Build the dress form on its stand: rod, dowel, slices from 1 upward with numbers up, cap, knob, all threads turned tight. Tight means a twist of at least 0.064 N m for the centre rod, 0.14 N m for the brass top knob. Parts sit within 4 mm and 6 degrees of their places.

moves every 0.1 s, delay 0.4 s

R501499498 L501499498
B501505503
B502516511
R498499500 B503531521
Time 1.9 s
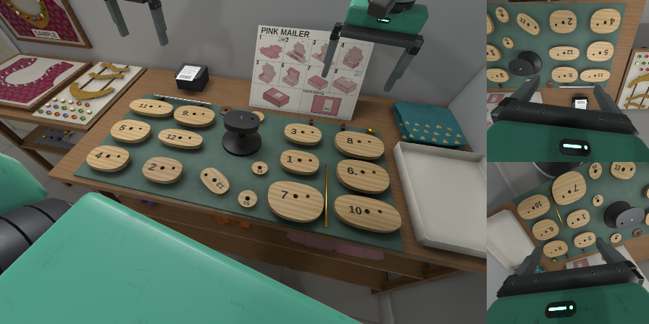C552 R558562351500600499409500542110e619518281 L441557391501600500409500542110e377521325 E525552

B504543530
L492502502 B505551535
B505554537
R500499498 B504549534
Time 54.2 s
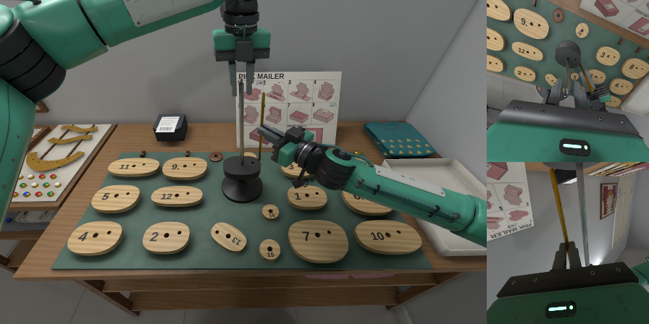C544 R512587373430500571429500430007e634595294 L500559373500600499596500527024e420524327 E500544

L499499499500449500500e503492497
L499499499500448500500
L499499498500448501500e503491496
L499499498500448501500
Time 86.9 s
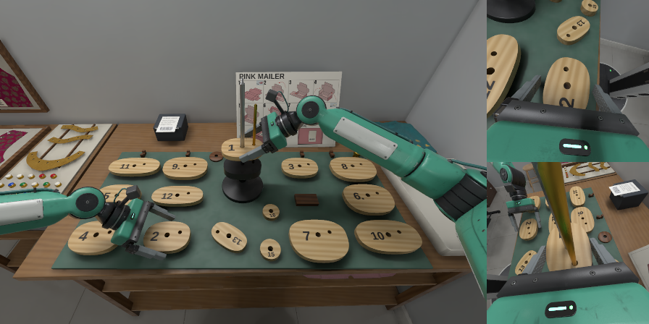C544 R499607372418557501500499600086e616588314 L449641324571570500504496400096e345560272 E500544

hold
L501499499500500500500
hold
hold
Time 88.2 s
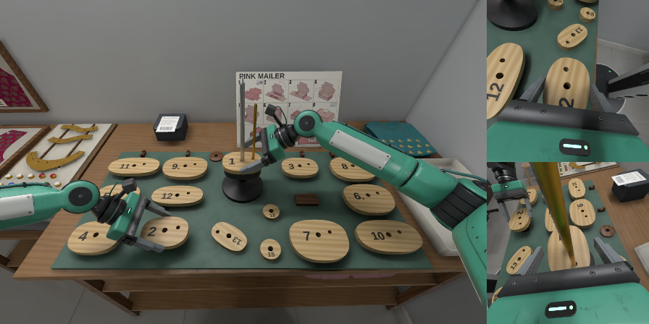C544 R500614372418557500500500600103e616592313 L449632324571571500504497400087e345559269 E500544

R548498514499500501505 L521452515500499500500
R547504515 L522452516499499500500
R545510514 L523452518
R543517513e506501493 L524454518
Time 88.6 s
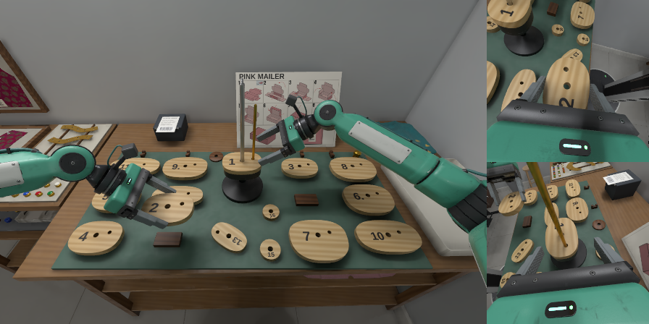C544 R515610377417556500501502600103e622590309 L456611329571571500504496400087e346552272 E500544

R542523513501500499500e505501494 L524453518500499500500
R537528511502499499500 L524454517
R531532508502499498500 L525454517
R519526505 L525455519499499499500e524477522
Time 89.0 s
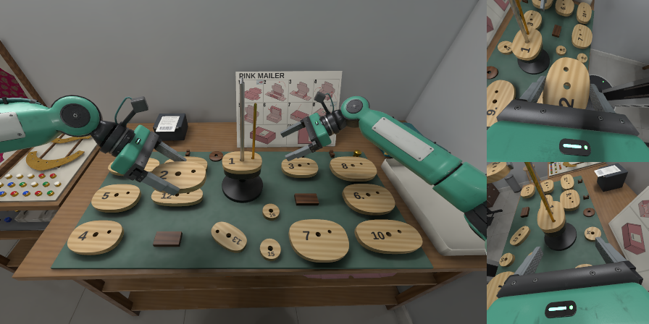C544 R536612384417556499501502600108e628590304 L466589337570571499505495400087e351542282 E500544

R509520502 L525455519e526475521
R503512500 L525456519
R501506499 L525458519
L520466516500499500500
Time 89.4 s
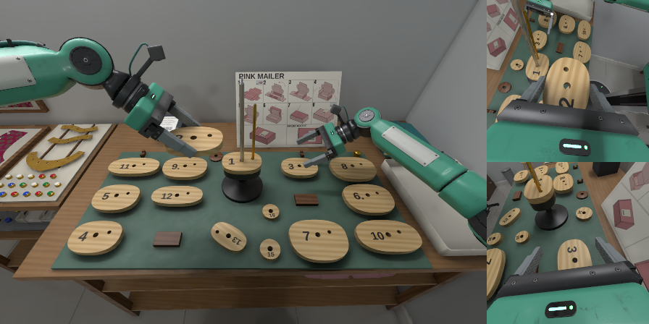C544 R551625388418557500500500600108e629592301 L477569345570571500506494400087e360532291 E500544

L515475512
L509485507
L503493502
R499499499 L500497500
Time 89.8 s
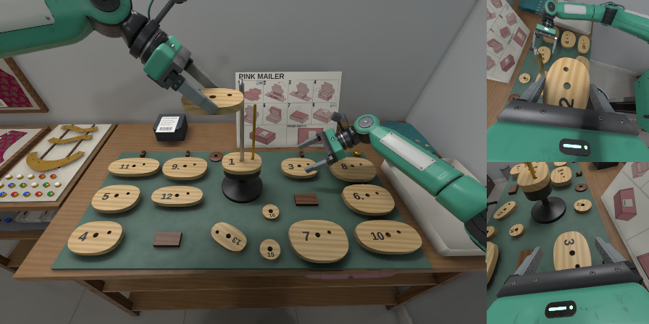C544 R552631389418557500500500600108e628595301 L488551354571571499506493400087e371522300 E500544

hold
hold
hold
hold
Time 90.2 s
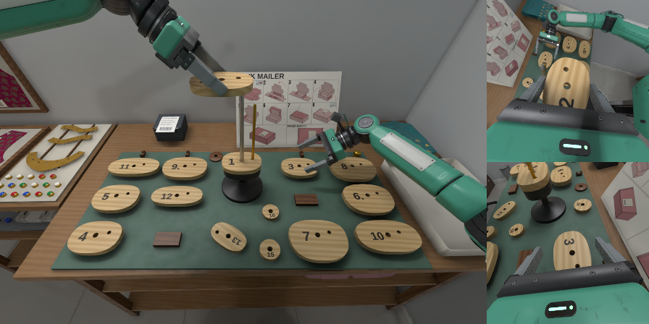C544 R552631389418557500500500600108e628595301 L491545357571571500507493401087e377518303 E500544

hold
R498498499 L498499498
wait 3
R499507500 L508500511e513499510
R499516500 L517500525e524499519
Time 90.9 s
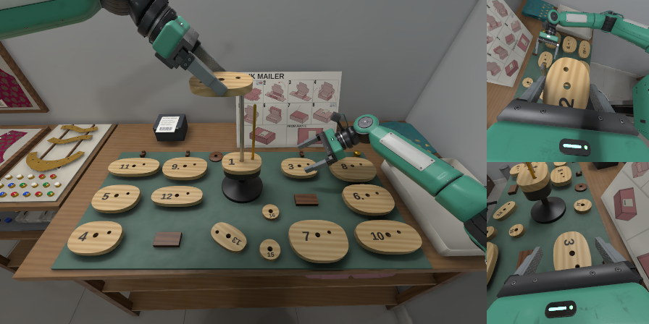C544 R552631389418557500500500600108e628595301 L491545357571571500507493401087e377518303 E500544

R500520500 L522500533e531501524
R500517501 L522501532500500500500e531502523
R499515499 L514506520e521505517
R499513498 L505513507e508508509
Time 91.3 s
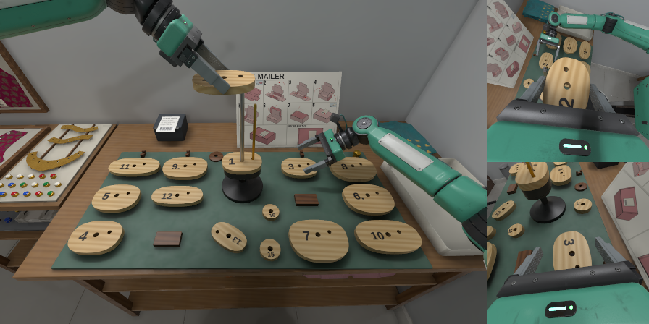C544 R552633389418558500500500600108e628595302 L493545361571571500507493400087e379518305 E500544

R499507498 L500520500e500511505
R499501499500500500460 L499526499e498513505
R499499500500500500460 L499529499e498514505
R500499499500500500460 L499531499e498515505
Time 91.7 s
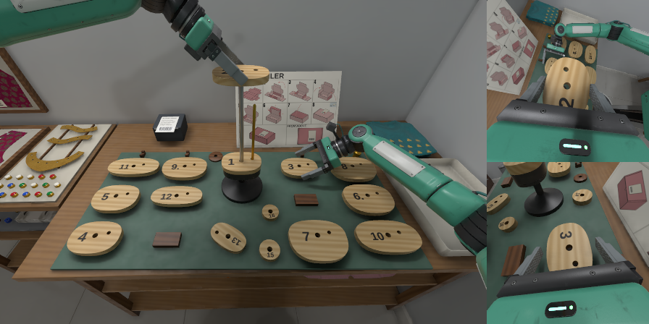C544 R551640389418557500500500600108e625598301 L501547371570571499506492401087e390518313 E500544

R500499499500500500490 L499525498e499513505
R500499499500500500490 L499520498e499511504
R499499499501500500490 L500527498e500513505
L500539498e500519507
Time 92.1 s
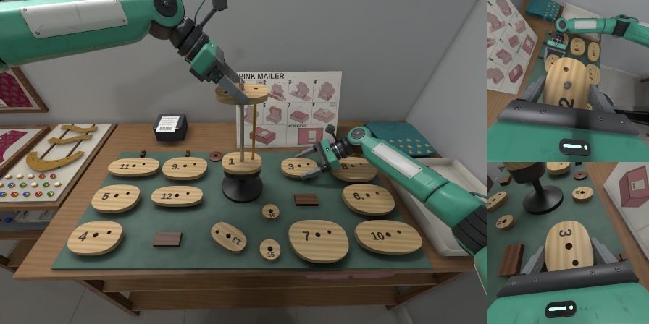C544 R551642389418557500500500600090e625599301 L501560372571571499507493401087e389523315 E500544

L499549498e500524508
L499553498e500527508
L499554498e501528508
L499553498e503527508
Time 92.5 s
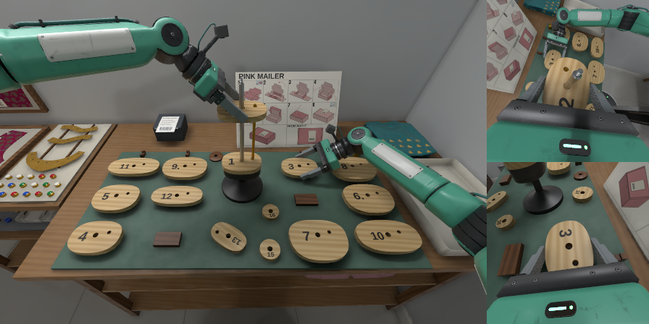C544 R551642389418557500500500600090e625600301 L501573372570571500507493401087e388528316 E500544

L500548498e503527507
L500539498e505524507
L500527498e504518505
L500516498499500500517e503511503
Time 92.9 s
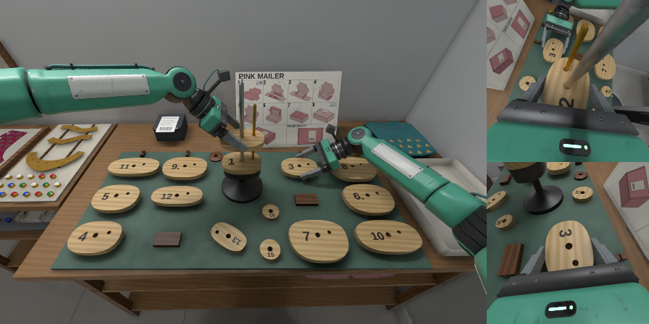C544 R551642389418557500500500600090e625599301 L501596372571571500507493400087e387538319 E500544

L500507498e504506503
Le503503502
hold
hold
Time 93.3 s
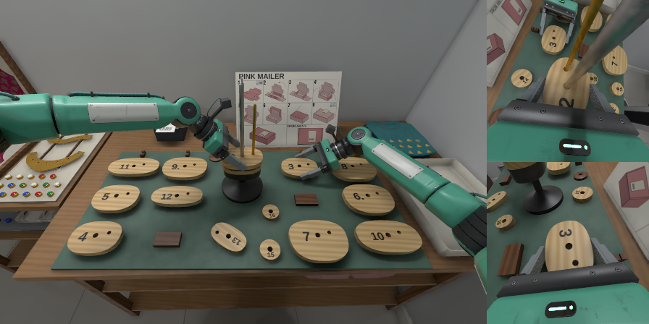C544 R552642389418557500500500600090e625600301 L501612372571571500507493401089e388548321 E500544

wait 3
L499498499
hold
hold
L500499499
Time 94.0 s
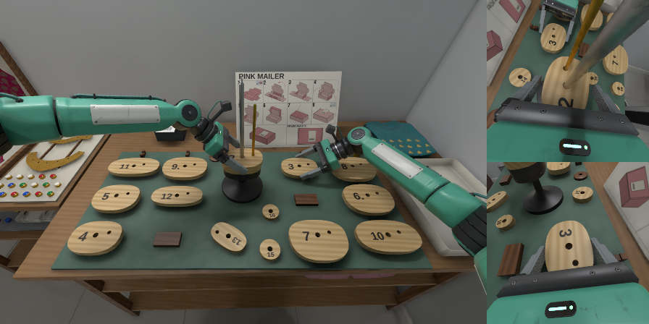C544 R551642389418557500500500600090e625600301 L501613372570571499507492401104e389548321 E500544

hold
R500497499 L499497499
R500486499 L497489498
R498473499 L491480497
R495460500 L476478492501501499500
R491452501 L461482486
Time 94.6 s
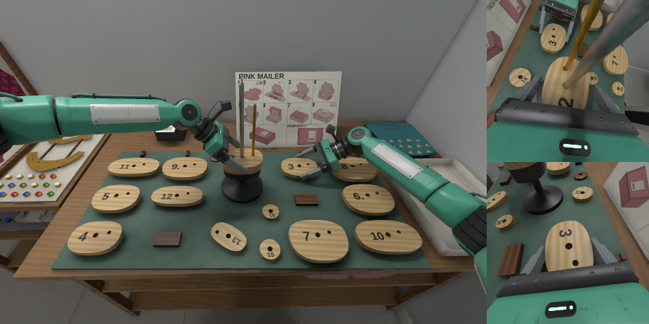C544 R551642389418557500500500600090e625600301 L501613372570571499507492401104e389548321 E500544

R486448502e499479512 L451488482e463499472
R484450503 L449494480500501499500e463501469
R483449504 L450499478500502499500
R481450504 L451504476500502499500
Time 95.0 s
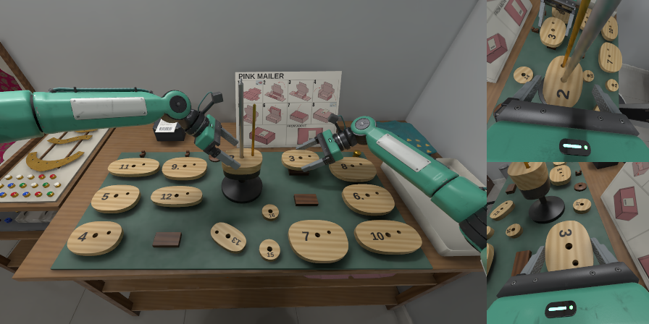C544 R550630390418557500500500600090e626596301 L494605370571571499506493400104e383546318 E500544

R479451503 L451508475
R478451503 L452511474500501500500e471511463
R478451503 L453513474501501500500e474511462
R477452501 L454515474501501500505e476511460
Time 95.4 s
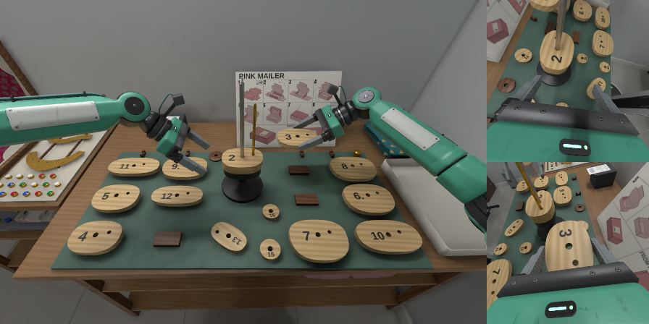C544 R543607392418557500500500600090e627587306 L472603361572570499505493400104e366546303 E500544

R476454499 L454516473e479511459
R475452499 L454515473500501500500e481510458
R475453498 L455516474e484509459
R475454496 L456517474e487509461
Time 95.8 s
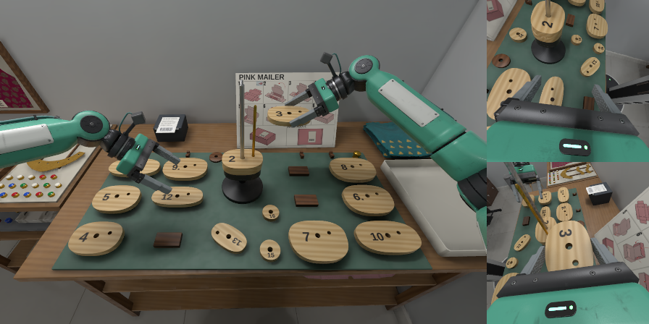C544 R534587394418557500500500600090e622578313 L451610350572569499504494400104e352552285 E500544

R474455494 L455518474500500501500e490508461
R476458493 L456518475501500502500
R481465494 L456518475
R486475495 L458517476
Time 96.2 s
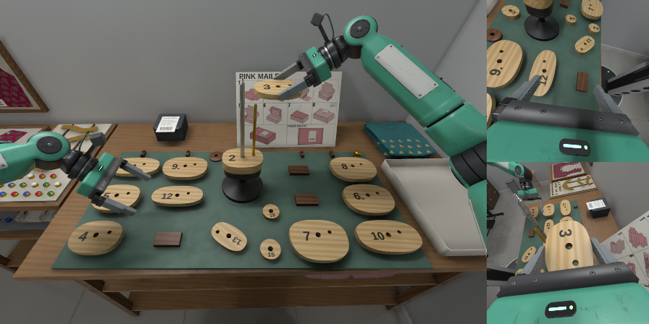C544 R523566394418557500500500600090e616568319 L430617339573569498503495400109e343556266 E500544

R492485496 L465514481500500501500
R497493498500500501500 L475510486
R501497499 L486505492501500501500
L494502496
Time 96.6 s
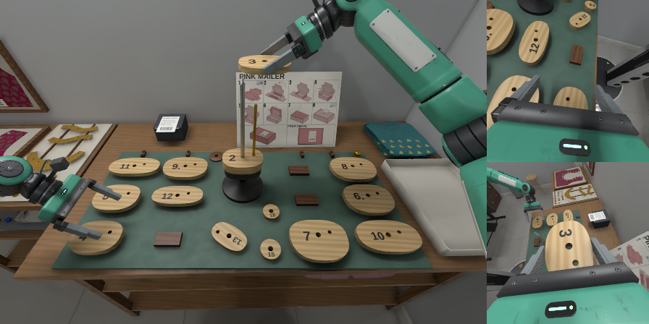C544 R513549392418557500500500600090e609559324 L410625328572570499503496400109e339559247 E500544

hold
L500500499
hold
hold
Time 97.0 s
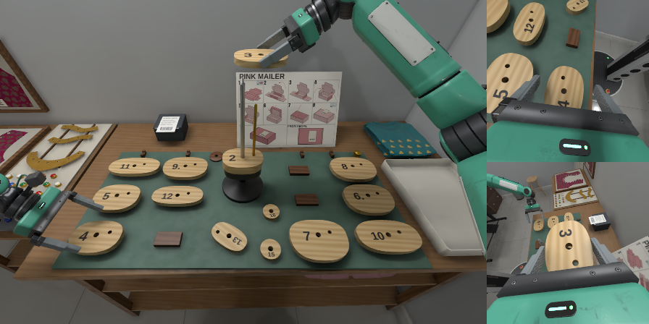C544 R511547391418557500500500600090e607557325 L400629323571570500503497400109e339560238 E500544

hold
hold
R502499499 L502498499
R503499498 L503498499
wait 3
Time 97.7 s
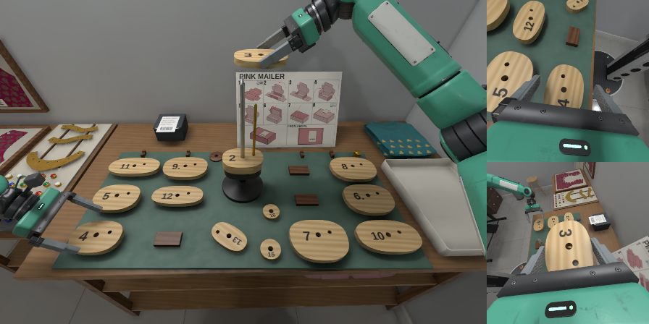C544 R511547391418557500500500600090e607557325 L400630323571571500503497400109e339560238 E500544

R493499486e505499497 L500507499
R484500472 L499515499
R479501462 L499516499
R478502460500500500500 L500515499
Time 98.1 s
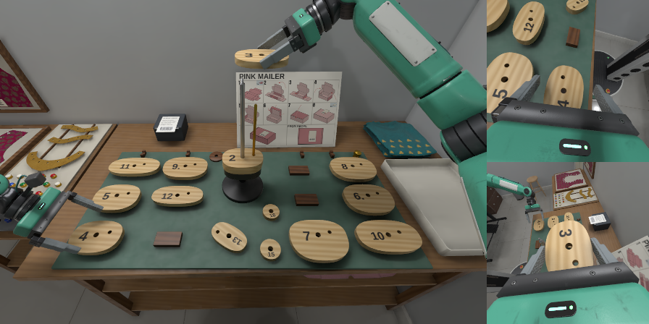C544 R511547391418557500500500600090e607557325 L400630323571571500503497400109e338560238 E500544

R483505469 L501516499
R490509481 L501514500
R497515491 L501508499
R501521498 L501501499500499501460
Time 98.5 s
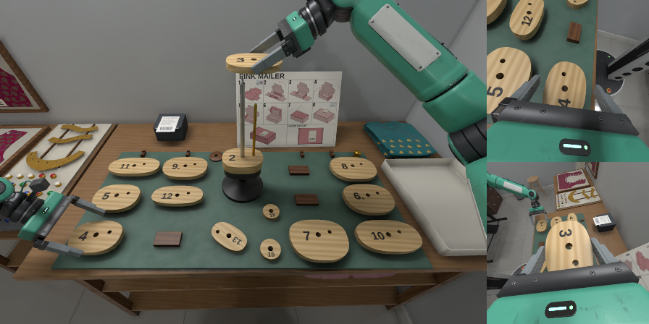C544 R505547381418557501500500600090e610557323 L400635323571570500503497400109e339560240 E500544

R502528499 L501498499500499501460
R501533499 L501498499500500500460
R501528499 L501498500500500500490
R501522499 L501499500500500500490
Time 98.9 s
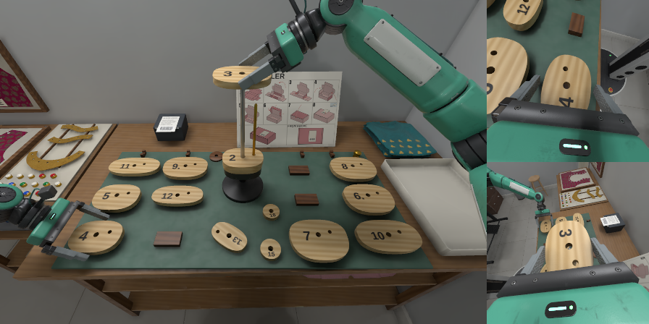C544 R499552372418557501500500600090e613560322 L400641323571570500503497400109e339561243 E500544

R501523499e503510497 L501499499501500500490
R501530499
R502541499 L500498499500500500500
R502549500
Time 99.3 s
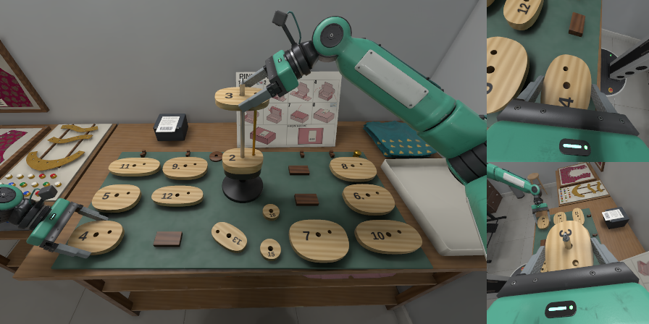C544 R499565372418557500500500600090e614568320 L400641323571571500504496400093e339561242 E500544

R501553500
R501553500e500525493 L501499499
R501547500e500521493
R501540500e499519494
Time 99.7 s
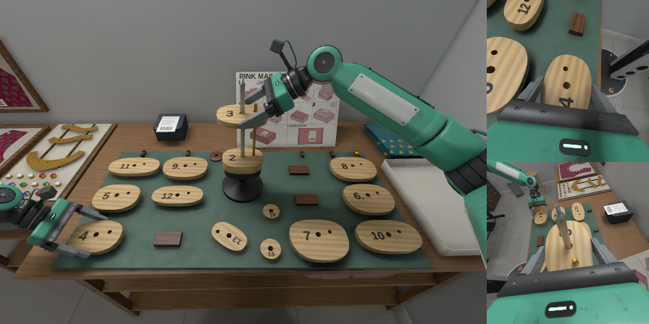C544 R499579372418557500500499600090e616574318 L400641323571571501504497400093e339561242 E500544

R501527500
R501516500500500500517
R501506500
hold
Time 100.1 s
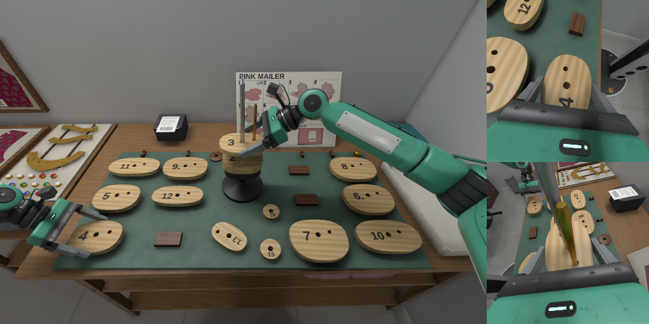C544 R499602372418557500500500600090e617586315 L400641324571571500504497400093e339561243 E500544

hold
hold
hold
hold
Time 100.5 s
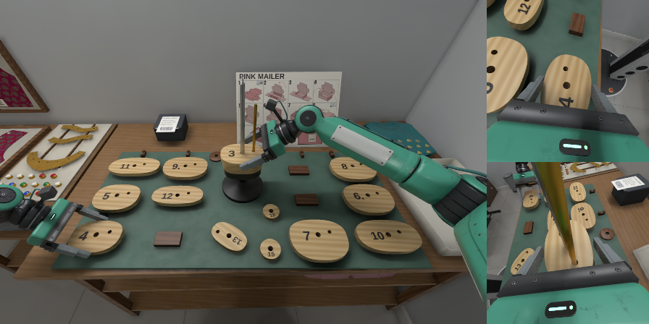C544 R499611372418557500500500600107e616590314 L400641323571571500504497400093e339561243 E500544

R502489499501500500500
R505480499502500499500
R515480498505500497500
R526483498509500496500
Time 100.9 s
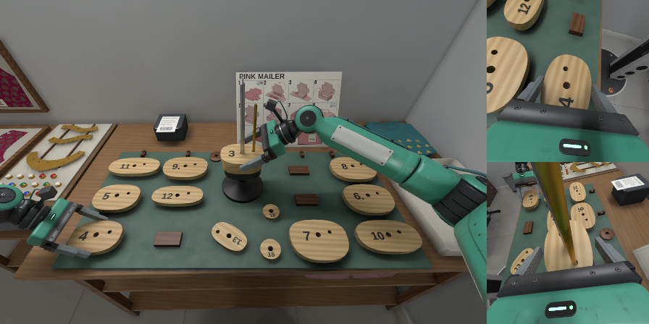C544 R499611372418557500500500600107e616590314 L400641323571571500504497400093e339561242 E500544

R535484499514499494500
R538485499517498493500
R537488498517498493500e525485483
R537490498517498492500e525486481
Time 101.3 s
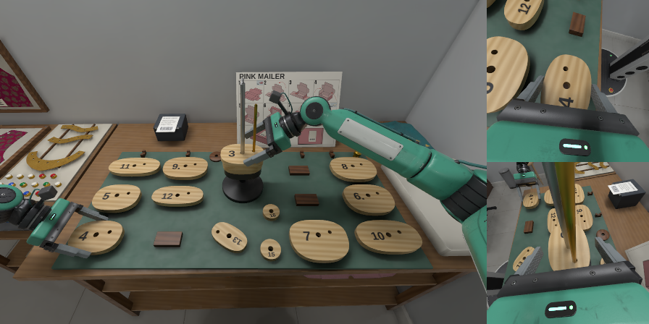C544 R504604372420559503500494600107e619586313 L400641323571571500504497400093e339561242 E500544

R535491498517498492500e522489481
R534492497517498492500e522491479
R533494496517497492500e521492478
R532495496517497492500 L501497499
